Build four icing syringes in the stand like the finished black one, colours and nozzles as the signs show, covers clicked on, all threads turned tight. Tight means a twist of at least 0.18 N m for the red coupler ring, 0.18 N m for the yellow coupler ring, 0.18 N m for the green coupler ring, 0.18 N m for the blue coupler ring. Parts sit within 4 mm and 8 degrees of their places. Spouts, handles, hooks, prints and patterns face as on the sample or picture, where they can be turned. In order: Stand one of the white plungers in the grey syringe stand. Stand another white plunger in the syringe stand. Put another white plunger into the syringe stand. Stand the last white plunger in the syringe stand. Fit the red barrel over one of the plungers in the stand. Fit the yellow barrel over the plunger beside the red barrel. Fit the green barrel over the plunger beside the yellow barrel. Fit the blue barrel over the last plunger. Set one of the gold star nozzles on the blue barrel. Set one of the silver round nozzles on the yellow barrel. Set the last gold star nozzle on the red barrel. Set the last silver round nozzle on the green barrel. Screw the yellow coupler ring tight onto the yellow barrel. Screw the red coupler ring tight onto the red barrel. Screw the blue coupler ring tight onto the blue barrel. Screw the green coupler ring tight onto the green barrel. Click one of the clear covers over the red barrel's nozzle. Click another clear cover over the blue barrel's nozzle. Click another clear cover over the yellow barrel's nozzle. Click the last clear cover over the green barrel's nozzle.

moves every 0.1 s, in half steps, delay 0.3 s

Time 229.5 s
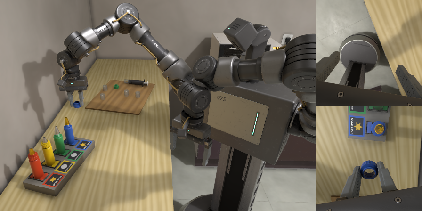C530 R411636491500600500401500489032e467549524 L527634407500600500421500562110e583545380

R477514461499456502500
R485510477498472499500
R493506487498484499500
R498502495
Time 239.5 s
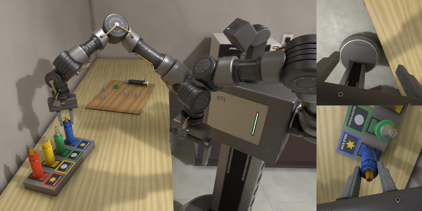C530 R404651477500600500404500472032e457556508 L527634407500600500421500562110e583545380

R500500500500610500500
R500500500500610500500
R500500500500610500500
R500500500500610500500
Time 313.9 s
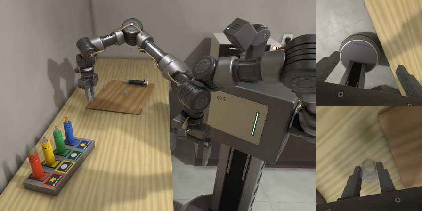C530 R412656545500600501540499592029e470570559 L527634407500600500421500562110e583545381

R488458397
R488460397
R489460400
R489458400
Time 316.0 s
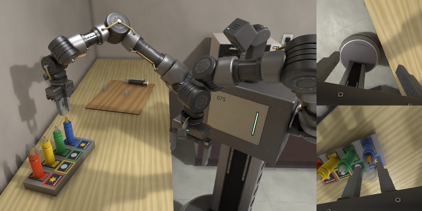C530 R404636477500600500540500592029e458556511 L527634407500600500421500562110e583545381

R500532500
R502530501
R502524501
R500514500
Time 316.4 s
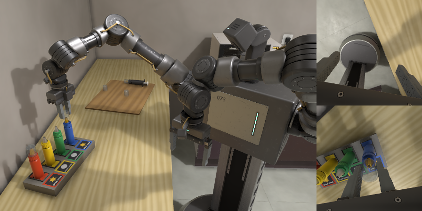C530 R404641477500600500540500592029e456558512 L527634407500600500421500562110e583545380

hold
hold
hold
R500512500
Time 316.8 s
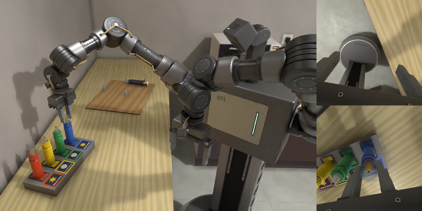C530 R404645477500600500540500592029e455560513 L527634407500600500421500562110e583545380

R500518500
R500526500
R500530500
R499532502
hold
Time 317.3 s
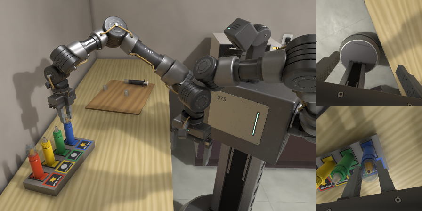C530 R404645477499600500540500592029e455560513 L527634407500600500421500562110e583545380

hold
R499516502
R499504502499500497515
R499502502
R500502500501500498500
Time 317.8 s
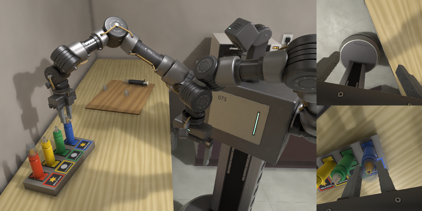C530 R404646477499600500540500592029e455561513 L528634407500600500421500562110e583545380

hold
hold
hold
hold
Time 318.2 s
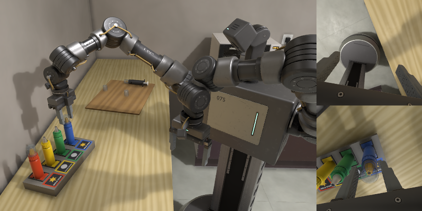C530 R404646477501600500540500592044e455561513 L527634407500600500421500562110e583545381

R500476500
R502450501
R502422501
R502408510
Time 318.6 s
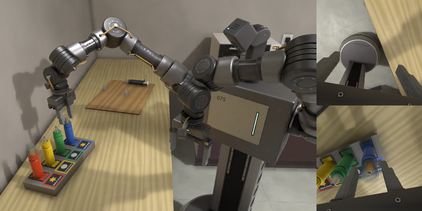C530 R404646477501600500540499592044e455560512 L527634407500600500421500562110e583545381

R504416540501502503500
R506440575503504504500
R509468601503506504500
R508492612503506504500
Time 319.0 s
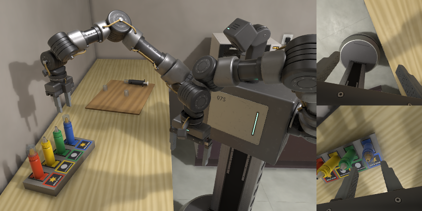C530 R404629478500600500540500592044e460554510 L527634407500600500421500562110e583545381

R509512613503506504500
R509524610503506504500e522508583
R510530611503506504500e524510580
R510532611503506504500e524516575
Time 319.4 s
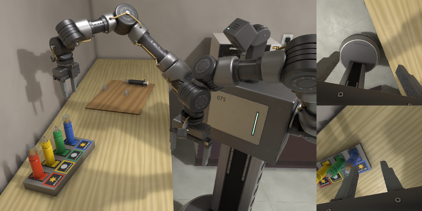C530 R406624499497600501544500590044e466549522 L527634407500600500421500562110e583545380

R510532608504506505500
R509532610504506505500
R509530610504504505500
R509530610503504504500
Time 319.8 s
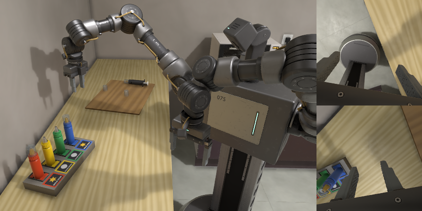C530 R407630522495600503548500588044e470552539 L527634407500600500421500562110e583545380

R510530608503506504500
R510530611504506505500
R509528610504506505500
R510528608504506506500
